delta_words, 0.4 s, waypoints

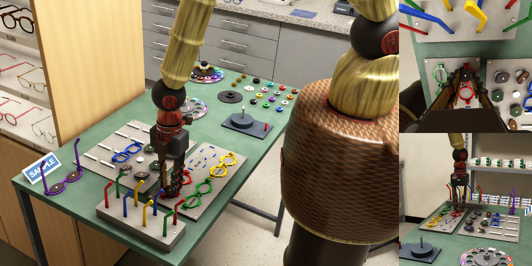R -56 721 827, 0 100 0, -87 0 50, 28. Base. Camera 754, 2 55 83, 100 -3 0

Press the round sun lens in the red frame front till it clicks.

R right 1 down 7 near 1 cw 1 B500500500
